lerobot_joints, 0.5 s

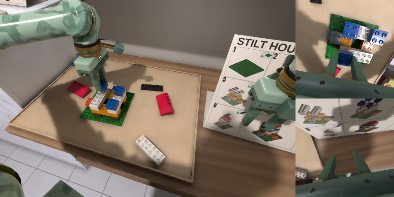R joints 106 33 -83 106 135 -121 -79, 497 -126 131, 0 0 -100, 23 -97 0, 43. L joints 109 73 -90 117 131 -114 5, 452 351 105, 0 -1 -100, -97 -24 0, 30. Torso joints 211. Base. Head 27 48. Camera 194 36 442, 60 30 -74, 45 -89 0
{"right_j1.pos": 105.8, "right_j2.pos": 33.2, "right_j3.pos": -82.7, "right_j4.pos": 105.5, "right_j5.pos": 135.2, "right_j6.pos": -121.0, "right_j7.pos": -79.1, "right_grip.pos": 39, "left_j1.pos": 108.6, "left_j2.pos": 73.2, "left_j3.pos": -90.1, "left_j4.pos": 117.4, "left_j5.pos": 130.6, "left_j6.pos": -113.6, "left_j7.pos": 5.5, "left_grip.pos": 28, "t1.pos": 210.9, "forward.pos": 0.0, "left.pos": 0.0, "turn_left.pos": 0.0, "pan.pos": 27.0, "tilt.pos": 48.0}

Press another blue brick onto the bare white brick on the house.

{"right_j1.pos": 105.9, "right_j2.pos": 33.2, "right_j3.pos": -82.8, "right_j4.pos": 105.6, "right_j5.pos": 135.2, "right_j6.pos": -121.0, "right_j7.pos": -79.0, "right_grip.pos": 39, "left_j1.pos": 107.3, "left_j2.pos": 73.1, "left_j3.pos": -90.2, "left_j4.pos": 117.2, "left_j5.pos": 129.0, "left_j6.pos": -112.2, "left_j7.pos": 4.7, "left_grip.pos": 0, "t1.pos": 210.9, "forward.pos": -0.1, "left.pos": -0.1, "turn_left.pos": 0.0, "pan.pos": 26.9, "tilt.pos": 48.1}
